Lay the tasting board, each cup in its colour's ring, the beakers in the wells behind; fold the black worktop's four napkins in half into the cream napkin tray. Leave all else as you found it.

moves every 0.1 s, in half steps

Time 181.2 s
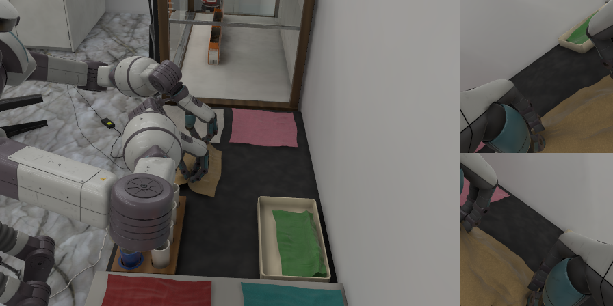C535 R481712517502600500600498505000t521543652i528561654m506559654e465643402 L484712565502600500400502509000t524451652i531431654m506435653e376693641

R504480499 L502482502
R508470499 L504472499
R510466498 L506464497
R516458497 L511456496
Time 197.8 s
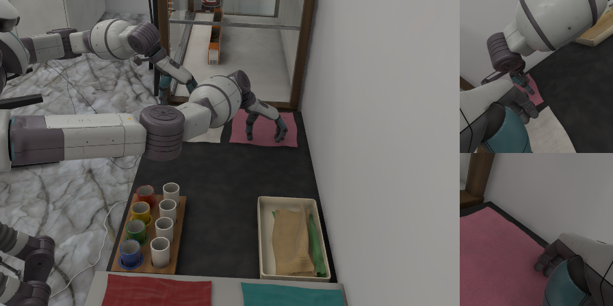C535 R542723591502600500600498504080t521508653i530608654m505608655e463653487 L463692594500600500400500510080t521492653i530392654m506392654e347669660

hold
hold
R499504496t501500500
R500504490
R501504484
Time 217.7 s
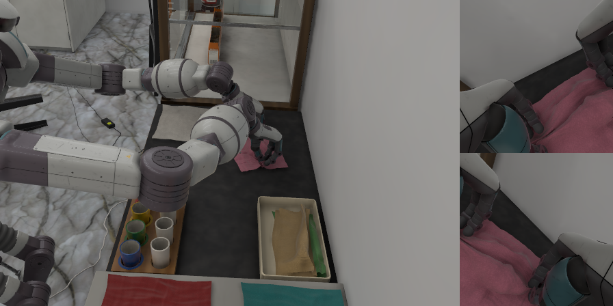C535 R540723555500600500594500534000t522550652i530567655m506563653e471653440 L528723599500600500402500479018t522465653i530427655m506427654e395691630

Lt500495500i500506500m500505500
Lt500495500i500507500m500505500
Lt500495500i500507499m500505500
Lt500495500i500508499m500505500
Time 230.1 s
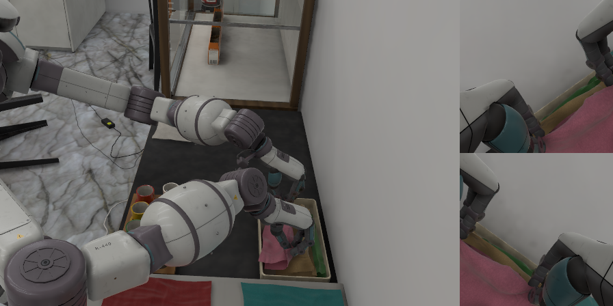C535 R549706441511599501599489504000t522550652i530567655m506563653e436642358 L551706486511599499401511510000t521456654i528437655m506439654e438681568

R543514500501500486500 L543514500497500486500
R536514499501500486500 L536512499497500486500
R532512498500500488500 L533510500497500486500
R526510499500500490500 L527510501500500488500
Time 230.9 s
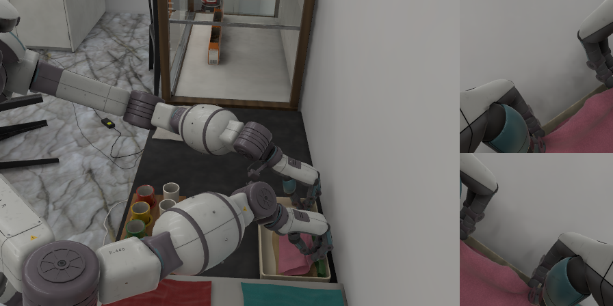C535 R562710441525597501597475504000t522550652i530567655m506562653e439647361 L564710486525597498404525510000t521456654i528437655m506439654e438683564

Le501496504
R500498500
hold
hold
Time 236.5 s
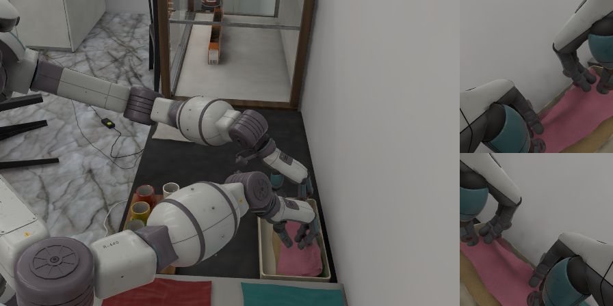C535 R551709448513599502597487520008t521544653i530572654m506572654e438643360 L553709485513599497404513525005t522454652i530430654m506428654e437683569

R510540500i500501500e505514507 L511538494t500499500i500501500
R508536499 L509534496t500495499i500503499m500502500
R506528499 L508528499t500501500i500499500m500499500
R504522499 L506522501
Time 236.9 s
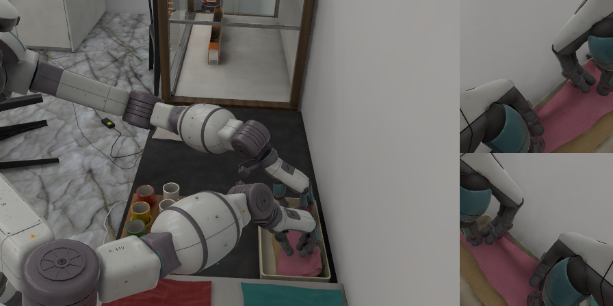C535 R553716448513599503597486520009t521543653i530572654m506573654e439646361 L555716485513599497404513525004t522454652i530430654m506428654e436685567

R504516499 L504516499m500499500
R504512499 L502512500t500502501e500500502
R502510500 L502512500
R500510502 L500510502
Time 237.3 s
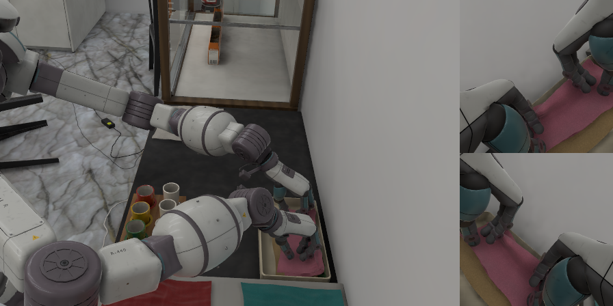C535 R554719448513599503597486520009t521543653i530572654m506573654e439648362 L555719485513599496404513525009t521457653i530428655m506427654e436685567

R500510502 L500510500
R500508500 L500508500
R500508500 L500508498
R500506500 L500506498
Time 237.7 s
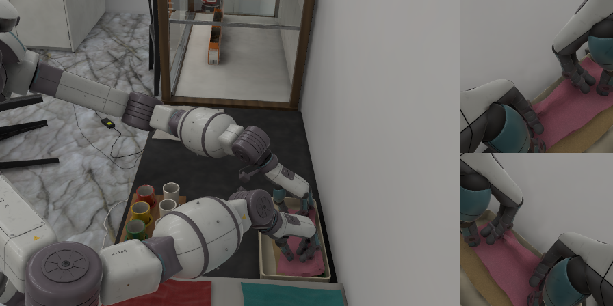C535 R554720448513599503597486520009t521544653i530572654m506573654e439648362 L555720485513599496404514525008t521456653i530428655m506427654e436686567

R500506500 L500506500
R500508500t501500500 L500508500
hold
Rt501499500
hold
Lt501502500
hold
L502506500
R500504500t501498501 L502504500
L498504500t501502501
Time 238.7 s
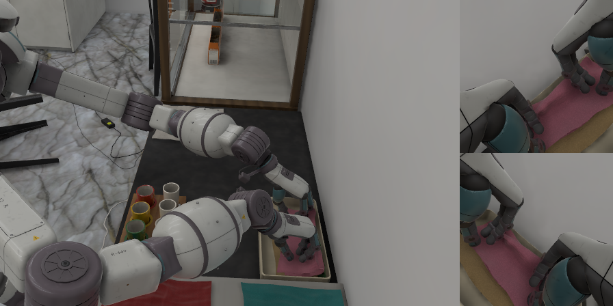C535 R553720448513599503597486520008t521544653i530572654m506573654e439649362 L555720485513599496404513525008t521456653i530428655m506427654e436686566

L496504501
R500504500 L494504501
L494504501t501503501
Rt501498500 L494504501
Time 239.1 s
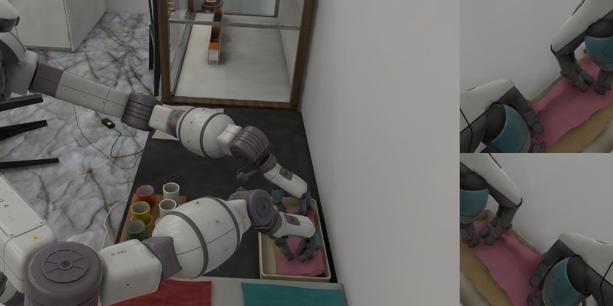C535 R553720448513599503597486520008t521544653i530572654m506573654e439649362 L554720485513599496404514525007t521455653i530428655m506427654e435687567

L494504501
Rt501497500 L492504501t501504501
Rt501497501 L494504501
L496504501t500504501
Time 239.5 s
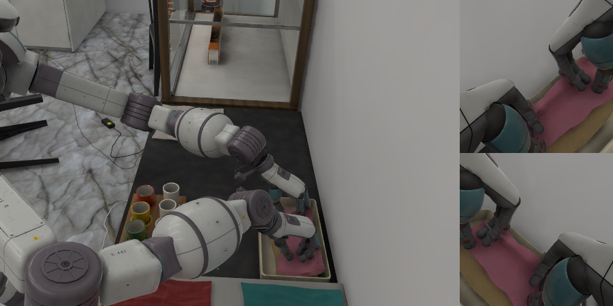C535 R553720448513599503597486520009t521543653i530572654m506573654e439649362 L552720485513599496404514525008t522456653i530428655m506427654e435688568

Rt501498501 Lt500504501
hold
Lt500504501
R500504500
R502500500 L502500502
R502496500 L502496502t499505501
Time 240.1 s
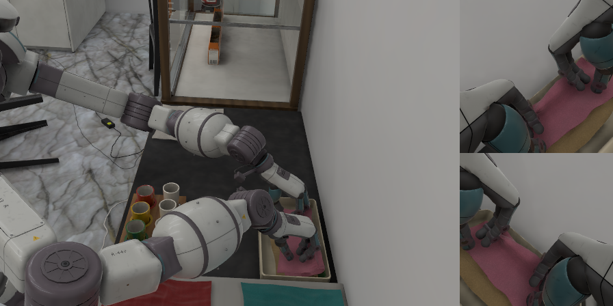C535 R554720448513599503597486520010t522542653i530572654m506573654e439648362 L552720485513599496404513525009t522457653i530428655m506427654e435688568

R502488502 L504488501t499504501
R502480502 L504480501
R504472499t499501500e500484498 L504470501t500499500
R504466499e500482498 L504466499t500497499
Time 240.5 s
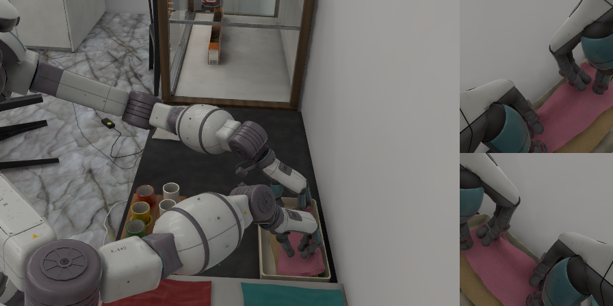C535 R554715448514599503597486520010t522542654i530572654m506573654e439647362 L553715485513599496404514525012t521460654i530428655m506427654e436686568

R502458500e500484498 L504458499
R498454500e497482494 L500454502t500498499
R494446501500502500500e497478494 L498448509500498500500t500499500
R487442507500506502500 L493446516500496502500
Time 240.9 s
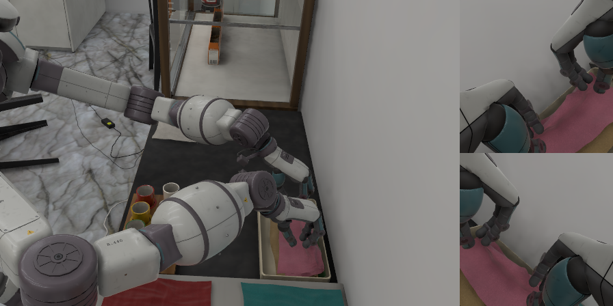C535 R554705448513599503597486519009t521543654i530572654m506573654e439643361 L553705486513599497404513524009t522457653i530428655m506427654e437682569

R479444508499510504500 L484448525501492504500
R474454511498512509500 L480454532501488508500
R476462511498512509500 L480460534501486508500e504478524
R478466512499510506500 L481466530501488506500
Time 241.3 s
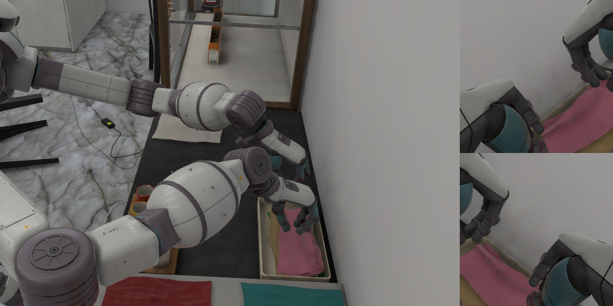C535 R549696450510600501599490512009t521543654i530572654m506573654e439639361 L549696492509600498402510517009t522457653i530428655m506427654e438677573

R481474508499510506500 L483474528501490506500
R483478507499508504500 L486474523501492506500
R487482505499506504500 L489478518501494506500
R491488504e500486500 L490486514501496504500
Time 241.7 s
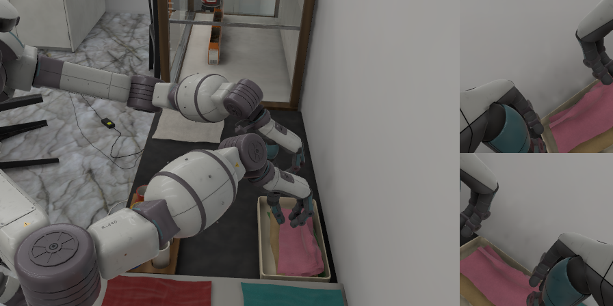C535 R545691451506600500600494505009t521543654i530572654m506573654e440638362 L546691497506600499401506510009t522457653i530428655m506427654e438675577

R494492503500502502500 L495492507
L498498502
hold
hold
R500500500t500499499i500502500m500502500 L492502512t500502500i500498500m500498500
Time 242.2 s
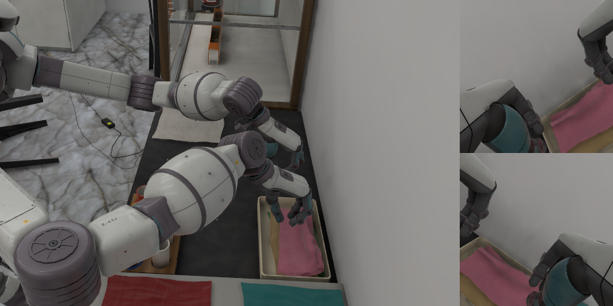C535 R544690452505600500600494505009t521543654i530572654m506573654e440636362 L545690498505600499401505510009t522457653i530428655m506427654e438674577

R498500502t500496499i500505500m500505500 L482502524t500505500i500494500m500495500
R495500505t500492500i500508500m500508500 L474502537t500508500i500491500m500492501
R493500507t500490500i500510500m500510500 L468500545500500502500t500510500i500490500m500490501
R493500505t500489500i500511500m500511500 L460502558t500511500i500489500m500489500
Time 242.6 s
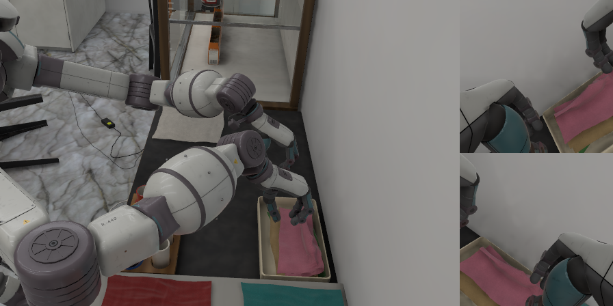C535 R543690453506600500600494505025t521535653i530580654m506581654e440636362 L540690505505600499401505510025t521465653i530419655m506419655e435677584

R493500507t500489500i500511500m500511500 L451504566t500511500i500489500m500489500e468514569
R491500508t500489500i500511500m500511500 L447506573501500504500t500511500i500489500m500489500
R490500510500500502500t500489500i500511500m500510500 L443504578t500511500i500489500m500489500
R491498508t500489500i500511500m500510500 L442504580t500512500i500490500m500489500
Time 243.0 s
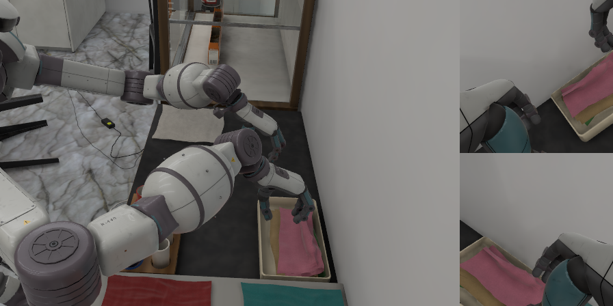C535 R542690454505600501600495505053t521522653i530595654m506595654e440636362 L529691520504600500401504510053t521478653i530405655m506405655e426681600

R491500508t500488500i500511500m500511500 L442506580501500504500t500512500i500490500m500489500
R489500508t500488500i500511500m500511500 L442506580t500511500i500489500m500490500e447508573
R490502510t500489500i500510500m500510500 L442504580t500510500i500490500m500490500e443504574
R488500510m500507500 L442504582499500504500e440504570
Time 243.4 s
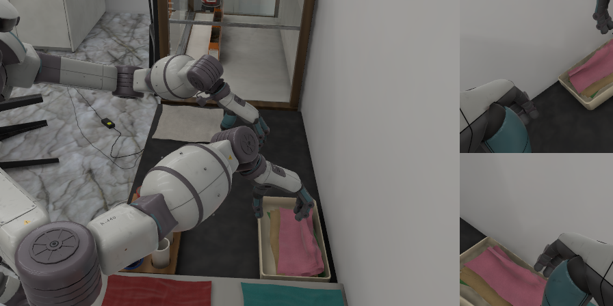C535 R540690456505600501600495505078t521509653i530608654m506607654e440636362 L518692535503600500401503510078t521491653i530393655m506393655e414684616

R483500515498500502500 L442506580i500497500e437504567
R464500535499500504500 L442506580501500504500e435502565
R443500555499500504500 L442510580e433500563
R435500565499500504500 L439514578501500504500
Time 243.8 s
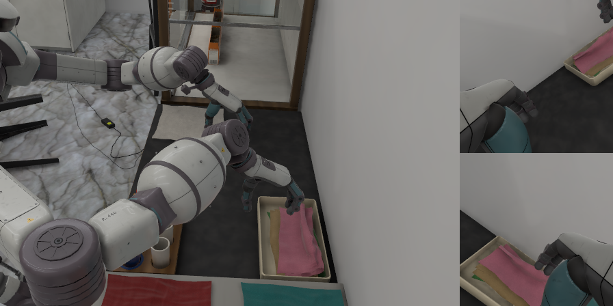C535 R532690463503600500600497505088t521504653i530612654m506612654e442636364 L504694554502600500401502510088t521496653i530388655m506388655e400685630

R437502565499500504500e521496525 L439518577
R442502562501500504500e521494527 L441520574499500504500
R446504561e521496527 L441526574499500506500
R452504560 L440532572501500506500
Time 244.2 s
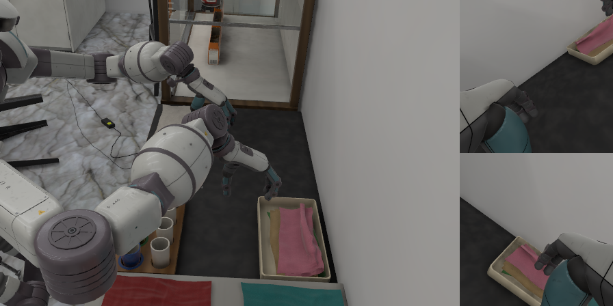C535 R519690477501600500600499504088t521504653i530612654m506612654e446635369 L491698570499600500400499510088t521496653i530388655m506388655e383684642

R456504557 L440536568
R466504547 L441538566501498504500
R474502537 L441540564501500506500
R486502521 L448538557
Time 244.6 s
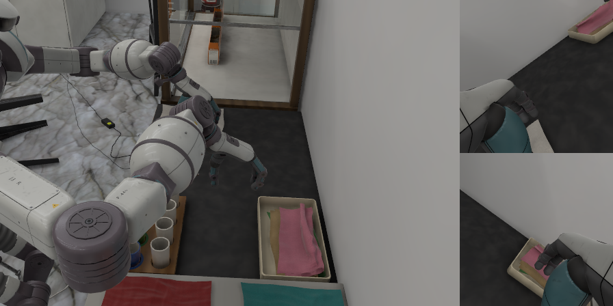C535 R512691487501600500600499504088t521504653i530612654m506612654e450636375 L477706585496600501401496510088t521496653i530388655m506388655e364682651

R494500511 L456532547499500504500
R497500505 L464526537
R498500502 L471520530
R498502502 L479516520500500502500
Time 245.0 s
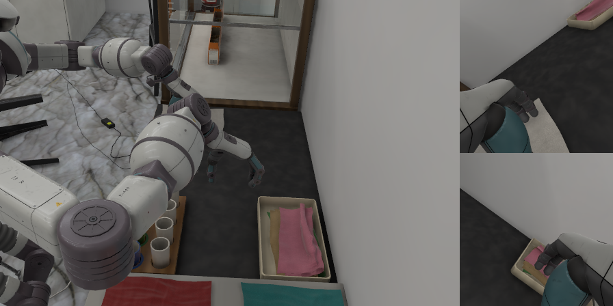C535 R510691489501600500600499505088t521504653i530612654m506612654e451637376 L469712593495600500401495510088t521496653i530388655m506388655e351679656

L486510513
L495506505
hold
L500500502
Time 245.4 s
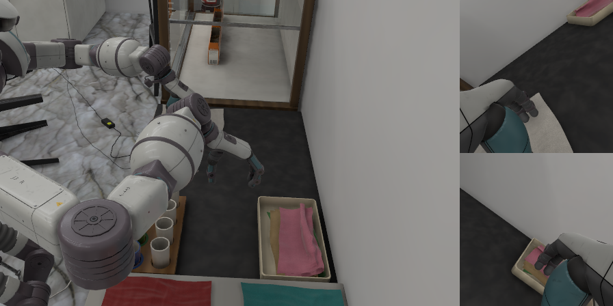C535 R510691489501600500600499505088t521504653i530612654m506612654e451637376 L467713595494600500401494510088t521496653i530388655m506388655e349678657

hold
hold
hold
L500508498
L501516496e500500500
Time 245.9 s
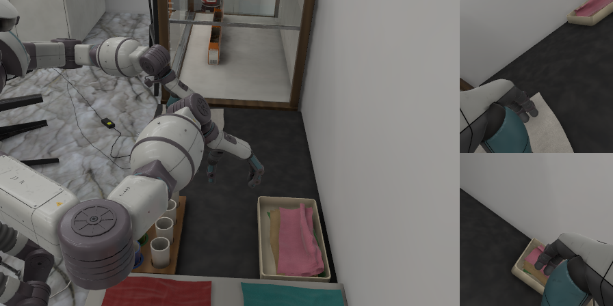C535 R510691489501600500600499505088t521504653i530612654m506612654e451637376 L467714595494600500401494510088t521496653i530388655m506388655e348678657

L499520496
L500520498
L500520500
L500518500
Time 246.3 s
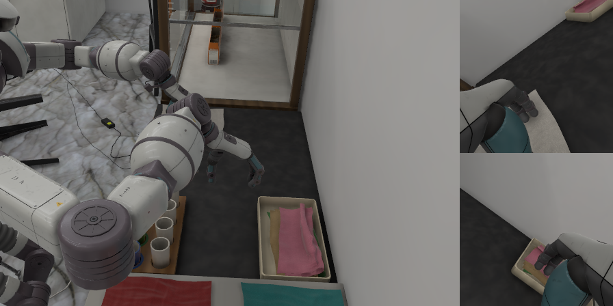C535 R510691489501600500600499505088t521504653i530612654m506612654e451637376 L467718594494600500401494510088t521496653i530388655m506388655e348679657

L500516500
L500516500
L500512500
L500508500
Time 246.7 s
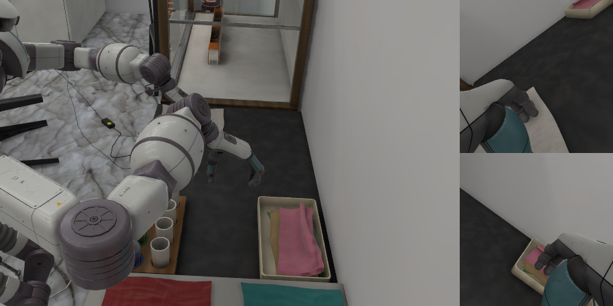C535 R510691489501600500600499505088t521504653i530612654m506612654e451637376 L467721594494600501401494510088t521496653i530388655m506388655e347680656

L500506500
hold
L500506500
hold
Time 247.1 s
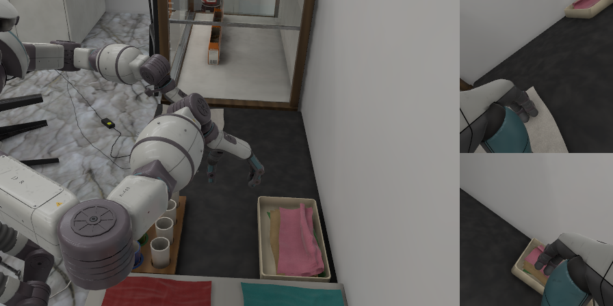C535 R510691489501600500600499505088t521504653i530612654m506612654e451637376 L467722594494600501401494510088t521496653i530388655m506388654e347680656

hold
L501504496
L502504491m500499500
L505504485
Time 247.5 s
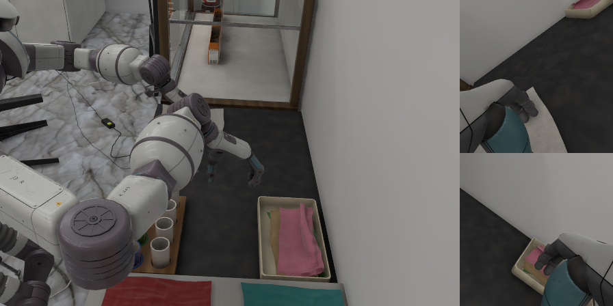C535 R510691489501600500600499505088t521504653i530612654m506612654e451637376 L468722594495600501401495509087t521496653i530388655m505389654e348681656

L508504478
L513504471
L514504467m501497501
L515504461
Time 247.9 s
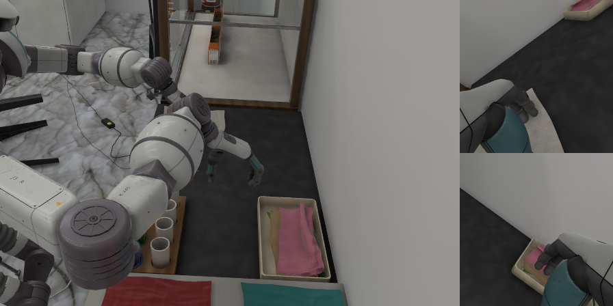C535 R510691489501600500600499505088t521504653i530612654m506612654e451637376 L469722590495600501401494509087t521496653i530388655m505389654e352684654

L516504456m502496501
L518504454
L518504454
L518504454
